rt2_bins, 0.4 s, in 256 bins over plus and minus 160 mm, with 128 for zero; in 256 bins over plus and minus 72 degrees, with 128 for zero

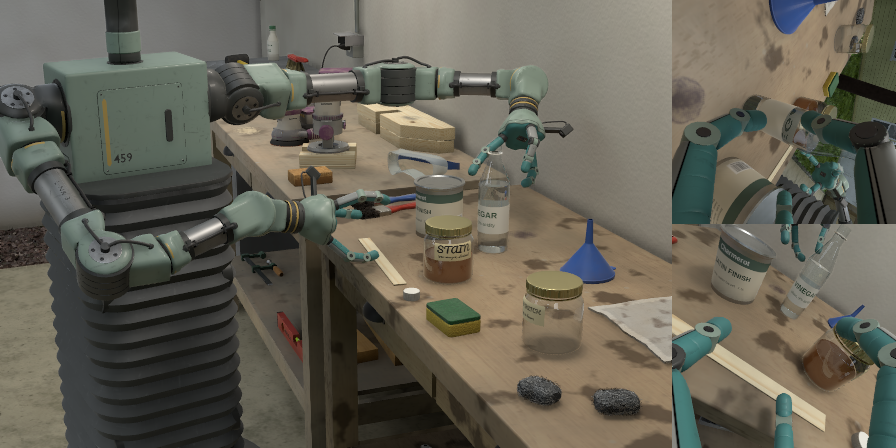R 351 350 86, 7 97 -22, 100 -7 0, 105, tips 0 -61 147, 52 30 147, -52 30 147. L 371 687 139, 59 -53 -62, 73 2 68, 81, tips 0 27 147, 23 -13 147, -79 -45 142. Camera 1903 -570 664, -84 46 -30, 48 87 -2

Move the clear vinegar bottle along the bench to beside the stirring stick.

0 128 128 128 128 128 128 66 128 128 128 128 128 128 128 128 128 145 103 117 128 128 128 111 128 128 128 128 128 128 128 128 128
